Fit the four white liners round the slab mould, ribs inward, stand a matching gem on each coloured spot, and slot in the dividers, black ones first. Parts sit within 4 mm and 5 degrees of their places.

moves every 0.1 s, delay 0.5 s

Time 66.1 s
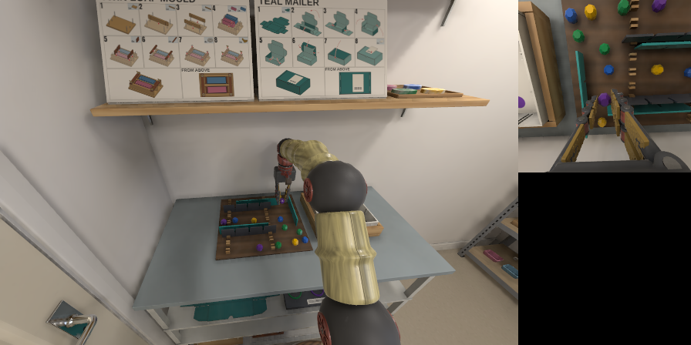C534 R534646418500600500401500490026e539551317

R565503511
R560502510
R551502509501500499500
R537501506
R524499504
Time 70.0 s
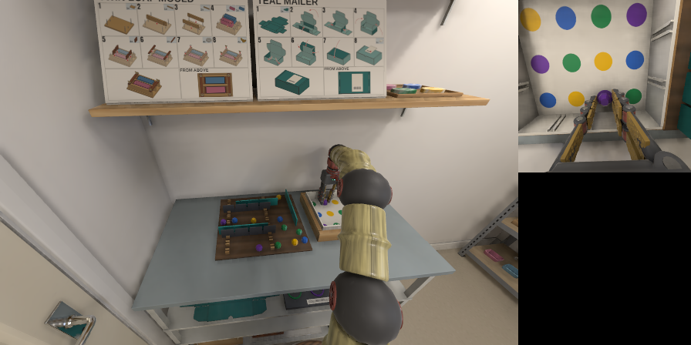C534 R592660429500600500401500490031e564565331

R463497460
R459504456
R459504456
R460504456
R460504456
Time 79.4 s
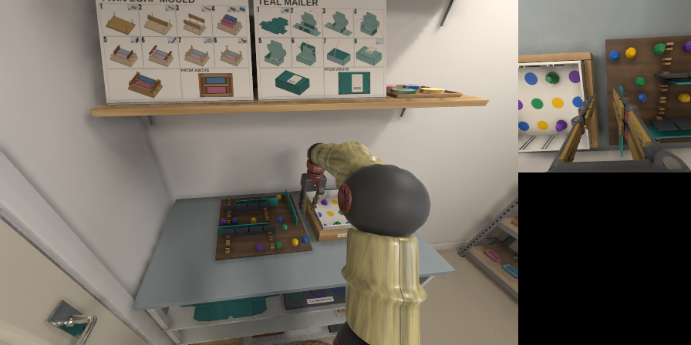C534 R556645399501600500401501490037e548542299

R494520500
R500510499
hold
hold
hold
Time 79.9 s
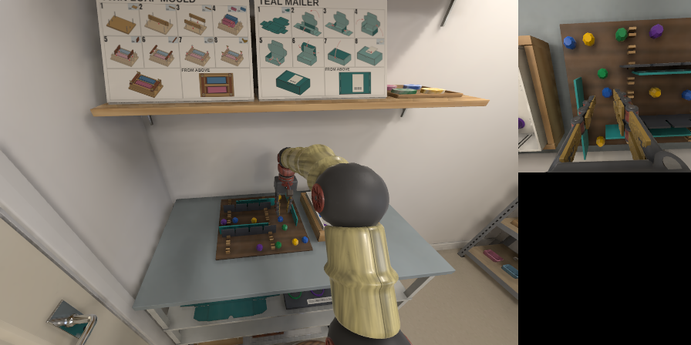C534 R531653403501600500401501490037e540545305

hold
R501499500
hold
hold
R501498499
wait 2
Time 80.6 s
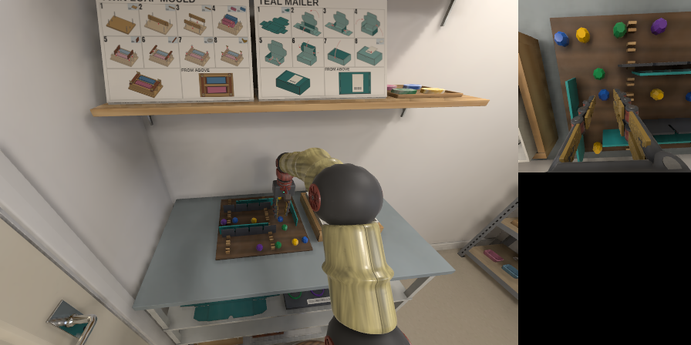C534 R530657403500600500401500490037e539546307

R501507499
R501516499
R500520498
R500515499500500500483
R500509499
hold
R500500499
hold
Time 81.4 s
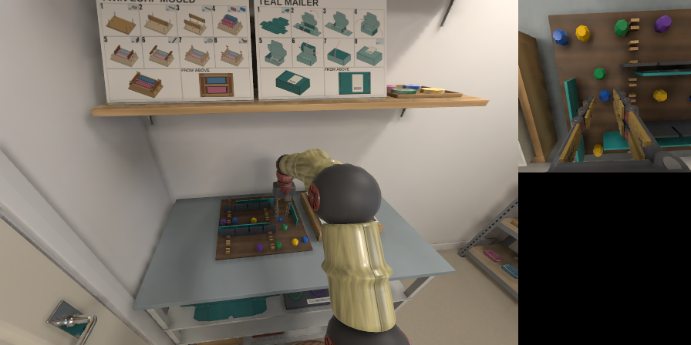C534 R531661403500600500401500490037e539547308

hold
hold
hold
R501499499500500500492
hold
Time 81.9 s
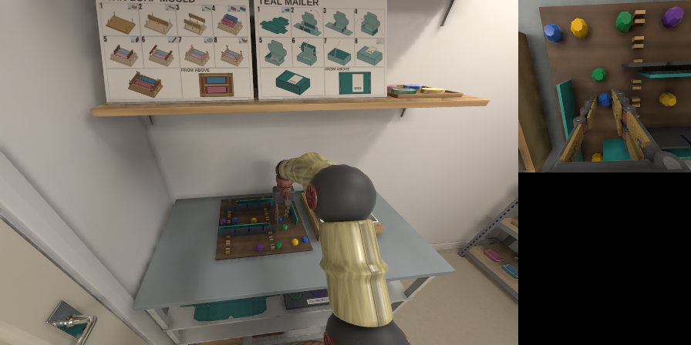C534 R530666403500600500401500490028e539549310

hold
R500489499
R500478499
R500463499
R502456498
R510454498
R521460497
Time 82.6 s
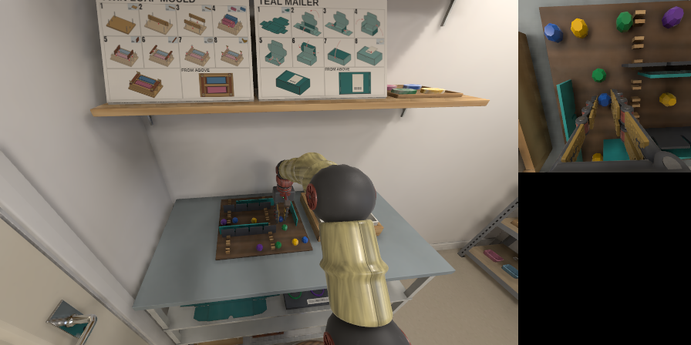C534 R531665403500600500401500490026e539549310

R539477495
R554492493
R562501492
R562501492
R562502492
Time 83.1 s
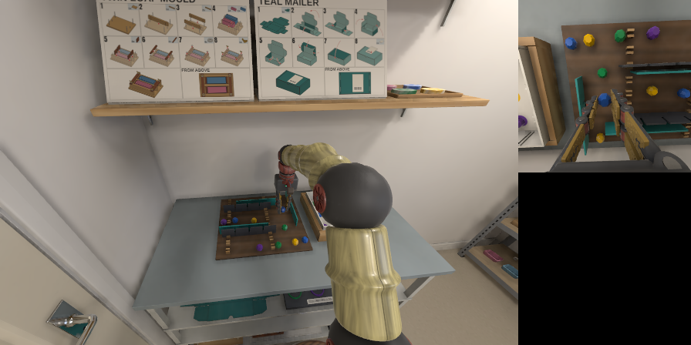C534 R533646403500600500401500489026e540544304

R561502492
R561502492
R561501492
R561501492
R560501492501500499500
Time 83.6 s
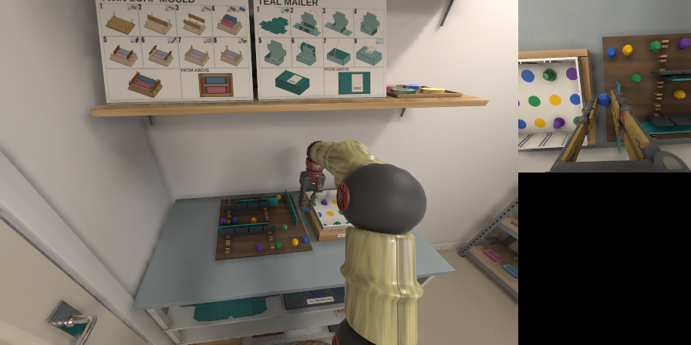C534 R561644399499600500401499490026e548543300

R555501492
R547500493
R534500495
R522500496
R510499497
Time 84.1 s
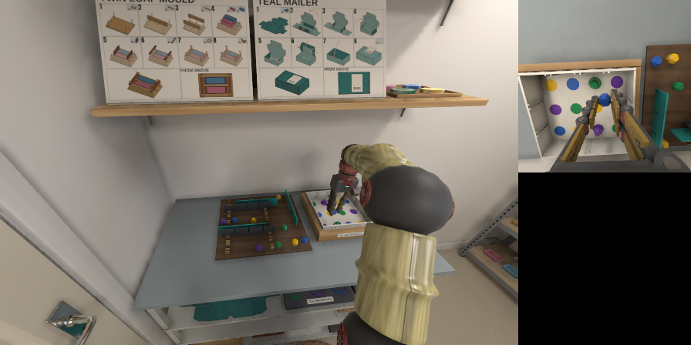C534 R592645396499600500401499490026e558544301

R503498498
hold
hold
hold
hold
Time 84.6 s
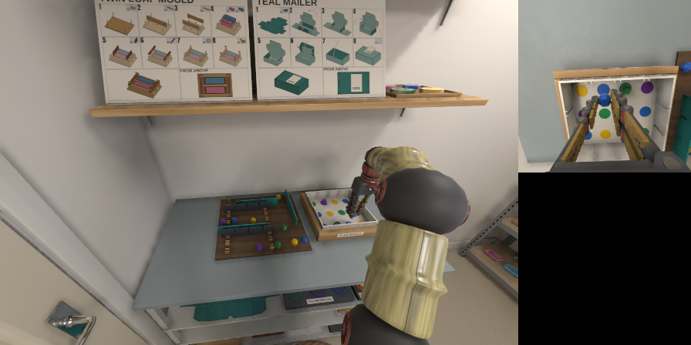C534 R612646393499600500401499490026e566547303

R498498498
hold
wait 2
R500513499
R500527499
R499535499
